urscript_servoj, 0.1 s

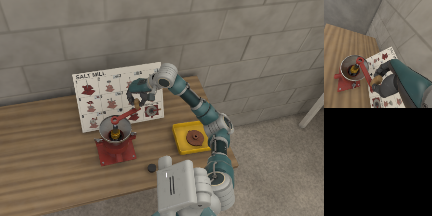R joints 59 48 -27 103 71 -94 7, 560 -207 1073, -3 3 -100, 86 51 -1, 17, tips 15 30 124, 24 62 125, 5 62 125, -10 43 56, -22 42 51. Torso joints 676. Base. Camera -87 302 2153, 42 -43 -80, -61 -78 10
servoj([1.0264, 0.8303, -0.4781, 1.7910, 1.2428, -1.6417, 0.1158])
rq_move(211)
set_thumb([0.015, 0.030, 0.124])
set_index([0.024, 0.062, 0.125])
set_middle([0.005, 0.062, 0.125])
set_ring([-0.010, 0.043, 0.056])
set_little([-0.022, 0.042, 0.051])
set_torso([0.676])
set_base([0.000, 0.000, 0.0000])

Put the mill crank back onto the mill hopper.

servoj([1.0028, 0.8265, -0.4787, 1.7579, 1.2618, -1.6094, 0.0291])
rq_move(251)
set_thumb([0.016, 0.054, 0.116])
set_index([0.022, 0.050, 0.121])
set_middle([0.005, 0.048, 0.118])
set_ring([-0.011, 0.042, 0.056])
set_base([0.000, 0.000, -0.0003])
